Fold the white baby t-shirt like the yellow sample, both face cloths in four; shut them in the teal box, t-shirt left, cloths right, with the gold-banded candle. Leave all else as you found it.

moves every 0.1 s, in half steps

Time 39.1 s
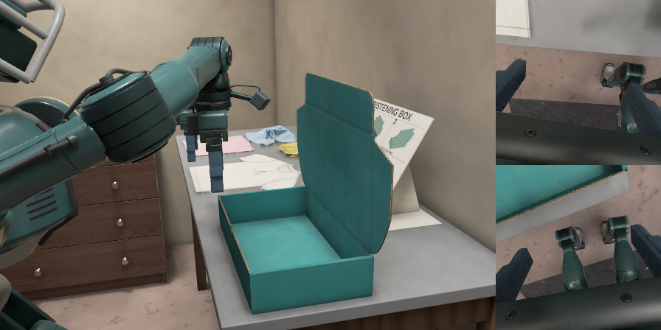C517 R481571458500600500506500400110e463527385 L456589568500600501505501400110e388561584

hold
R494498495 L497490498
R485496486 L492474497
R473492473 L487454495
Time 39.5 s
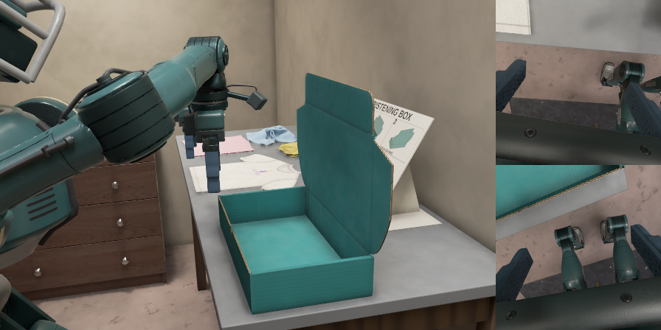C517 R479571456500600500506500400110e463527384 L455586568500600501505501400110e388560584

R464490462 L481436492
R458488457 L477424490
R455488454 L477420490e484430495
R453488456 L477422490e475418490
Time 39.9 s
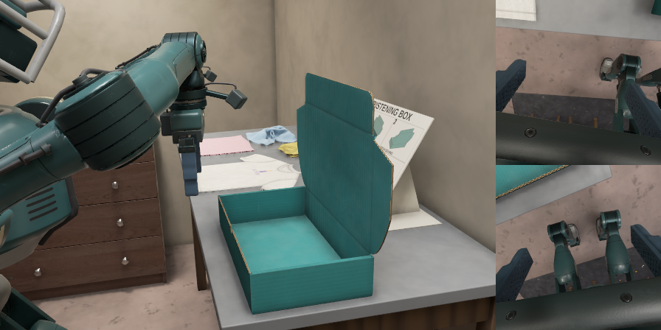C517 R470568447501600500506500400110e461526374 L451571566500600501505501400110e386551583

R456488455 L475422490498500499500e465410483
R455486457 L475422490e461406475
R456486455 L476422491e462406468
R456488455 L477424490e467410461
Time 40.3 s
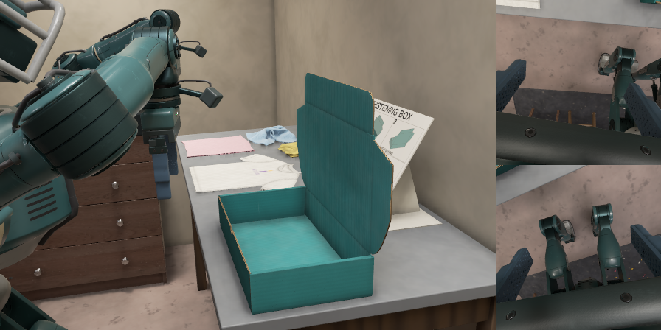C517 R462566439501600500506500400110e457524364 L446557564500600500505500400110e379532578

R456488455 L477422490e466414456
R460490461 L479432491e471426457
R468492470499502502500 L484446495e477444461
R481494482 L491468498e485466473
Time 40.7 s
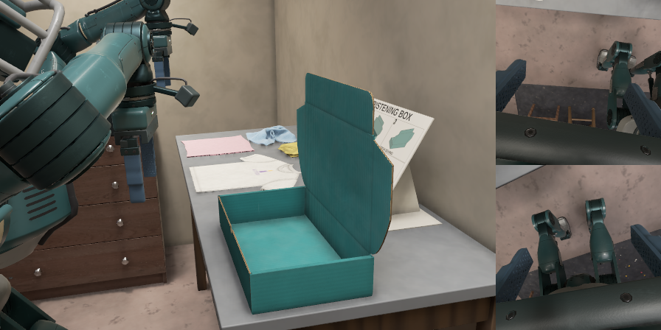C517 R454564430500600500505500400110e453524357 L442542562500600500505500400110e373516570

Le493484487
hold
L500502500
hold
hold
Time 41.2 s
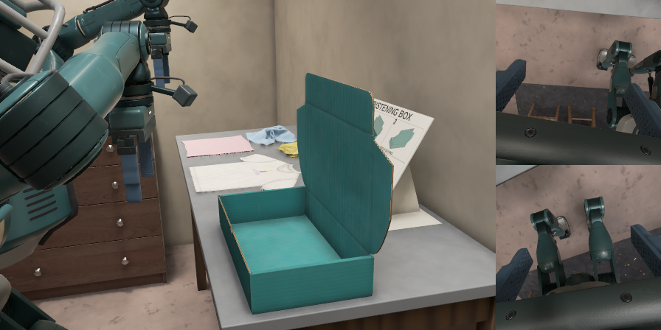C517 R453563430500600500505500400110e452524356 L442541562500600500505500400110e372514568

B500502500
B501505501
B501508501
B501510501
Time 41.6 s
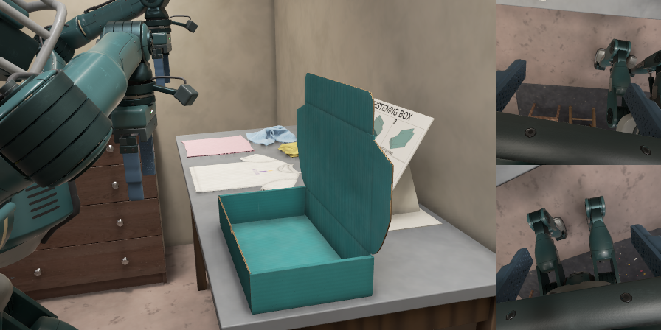C517 R454563432500600500505500400110e453524358 L442541564500600500505500400110e372514570

L500500500 B501511501
B502514502
B502516503
B502519503
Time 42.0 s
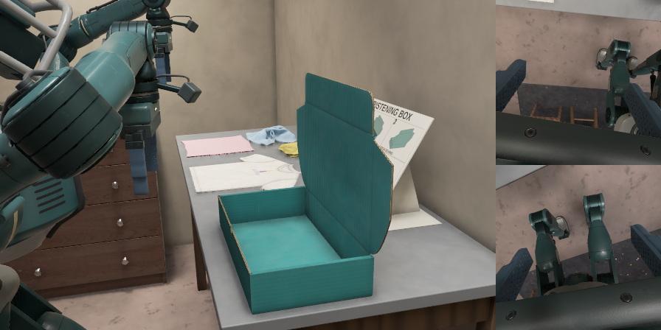C517 R454563439500600500506500400110e453524364 L441541570500600500506500400110e372514575

R500500500 B503520503
B503522503
B503524503
B503527503
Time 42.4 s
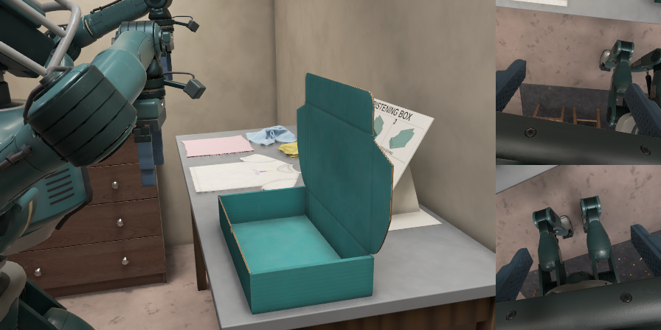C517 R455564449500600500506500400110e455524373 L441541580500600500506500400110e372514584

B504529504
B504530504
B504531504
B504533505
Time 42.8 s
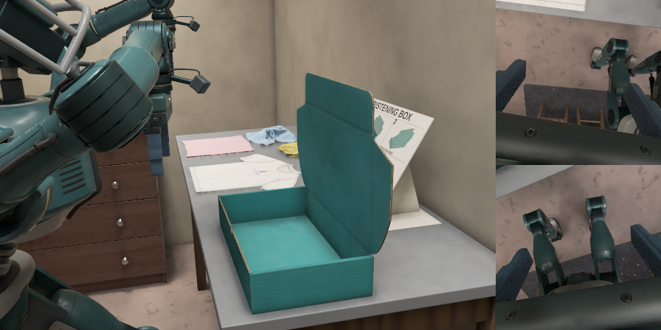C517 R456563462500600500508500400110e456524387 L440541594500600500508500400110e371514596

B504535505
B504536505
B504537505
B505538505
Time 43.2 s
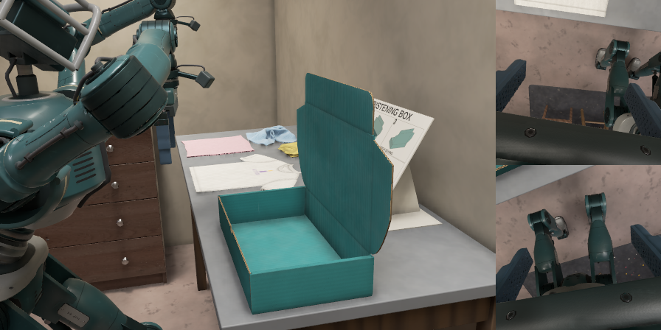C517 R457563479500600500509500400110e458524403 L439541610500600500509500400110e370514611

B505540505
B505540506
B505541506
B505541506
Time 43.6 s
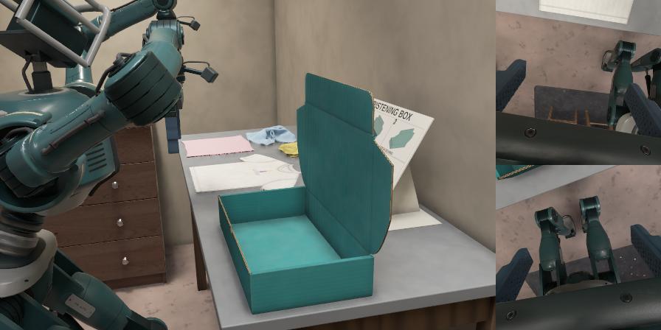C517 R457563497500600500511500401110e460524421 L438541628500600500511500401110e368514628

B505542505
B505542506
B505543506
B505542506
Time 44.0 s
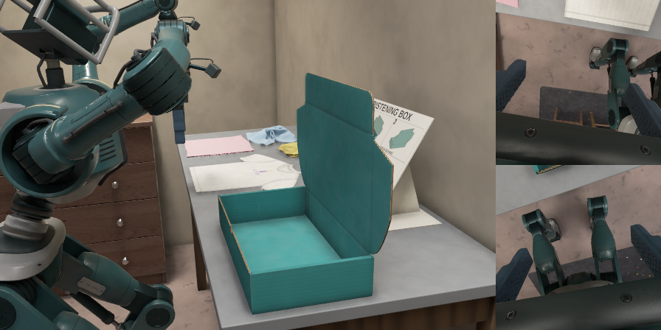C517 R458563516500600500512500401110e462524440 L436541647500600500512500401110e366514645

B505543506
B505542506
B505542506
B506542505
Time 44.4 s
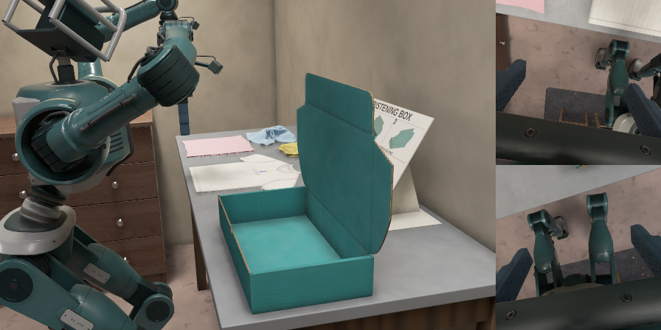C517 R458563535500600500514500401110e463524459 L434541665500600500514500401110e364514663

B505541505
B505540505
B505539506
B505539506
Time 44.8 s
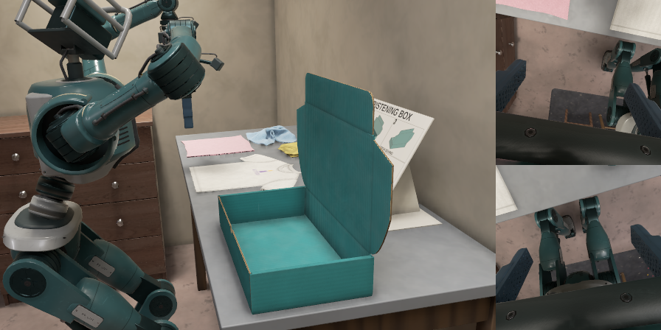C517 R457563553500600500516500401110e464524477 L431541683500600500516500401110e362514679

B504538505
B504536505
B504534505
B504533505
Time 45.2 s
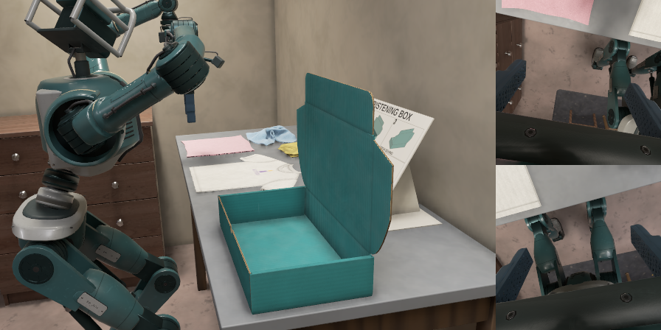C517 R457563569500600500517500401110e465524494 L429541699500600500517500401110e360514694

B504532504
B504530504
B504528504
B503526503
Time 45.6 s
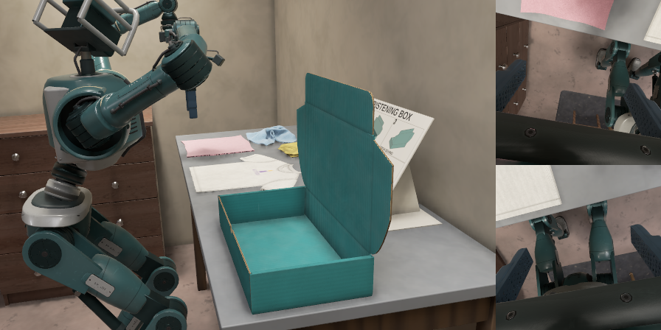C517 R456563582500600500518500402110e465524508 L427541712500600500518500402110e358514707

B503525503
B503523503
B503520503
B502518503
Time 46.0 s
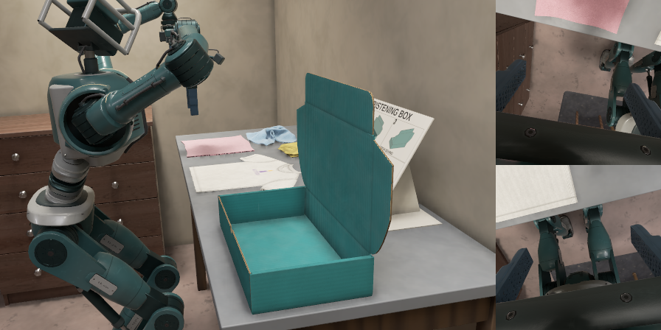C517 R456563592500600499519500402110e465524518 L425541721500600500519500402110e356514716

B502516502
B502514502
B502512501
B501510501
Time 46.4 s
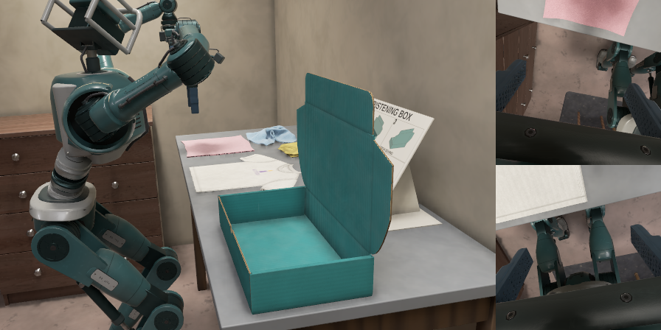C517 R456564598500600500519500402110e465524524 L424541727500600500520500402110e355514722

B501507501
B500504501
hold
hold
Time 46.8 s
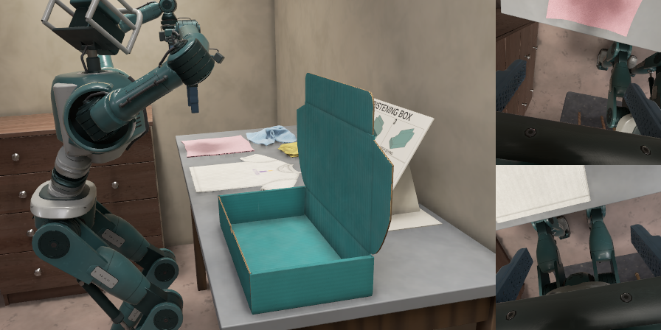C517 R455563600500600500520500402110e465524527 L424541729500600500520500402110e354514724

hold
hold
R499506504 L513508490501500498500e502488491
R500512510 L529516477501500496500e509482489
R502520514 L548528464501500496500
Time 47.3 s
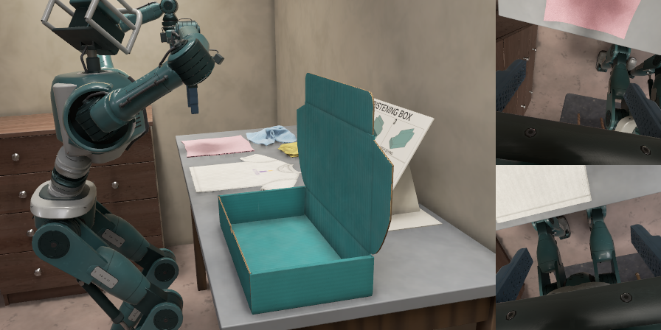C517 R455564600500600500520500402110e466524527 L426542727500600500520500402110e355512723

R502524517 L561536454501500493500
R500526520 L568540449502498491500
R501526521 L569538447500498490500
R501526521500498500500 L568538449500500490500
